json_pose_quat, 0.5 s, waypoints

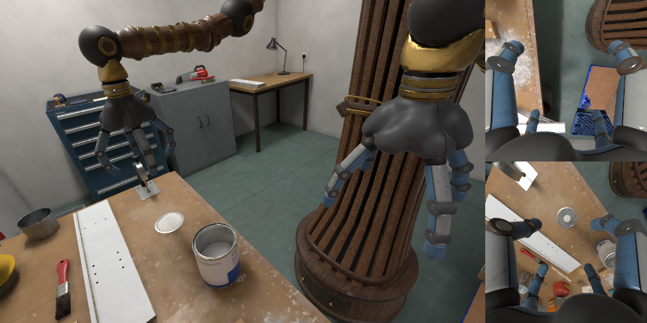R 809 -280 255, -1 0 -100, 0 100 0, 129, tips 0 -74 179, 74 0 179, 0 74 179, -74 0 179. L 516 239 259, -1 0 -100, -65 -76 0, 195, tips 0 110 179, 110 0 179, 0 -110 179, -110 0 179. Camera 900 334 537, -49 -71 -50, -79 61 -9
{"right": {"position": [0.809, -0.280, 0.255], "rotation": [0.004, -0.001, -1.000, -0.001], "gripper": 0.129, "thumb": [0.000, -0.074, 0.179], "index": [0.074, 0.000, 0.179], "middle": [0.000, 0.074, 0.179], "ring": [-0.074, 0.000, 0.179]}, "left": {"position": [0.516, 0.239, 0.259], "rotation": [0.000, 0.938, -0.346, -0.004], "gripper": 0.195, "thumb": [0.000, 0.110, 0.179], "index": [0.110, 0.000, 0.179], "middle": [0.000, -0.110, 0.179], "ring": [-0.110, 0.000, 0.179]}}

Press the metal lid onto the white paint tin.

{"right": {"position": [0.809, -0.280, 0.245], "rotation": [0.001, -0.001, -1.000, -0.001], "index": [0.075, 0.000, 0.179], "middle": [0.000, 0.075, 0.179], "ring": [-0.075, 0.000, 0.179]}, "left": {"position": [0.515, 0.238, 0.251]}}
